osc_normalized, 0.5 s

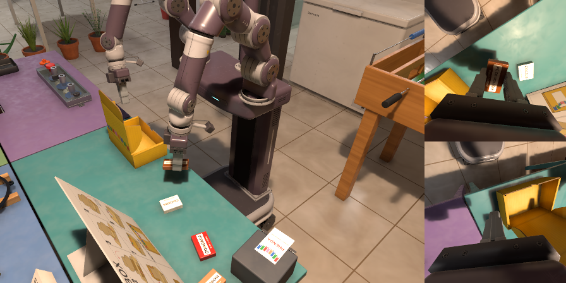R 400 -185 116, 7 33 -94, 0 94 33, 0. L 419 218 90, 8 -5 -100, 61 79 1, 39. Base. Camera 813 880 765, -50 -62 -61, -79 61 2

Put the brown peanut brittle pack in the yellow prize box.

[0.000, -0.002, 0.000, 0.000, 0.000, 0.000, 1.00, -0.028, -0.693, 0.017, 0.004, -0.005, 0.577, 0.26, 0.000, 0.000, 0.000]
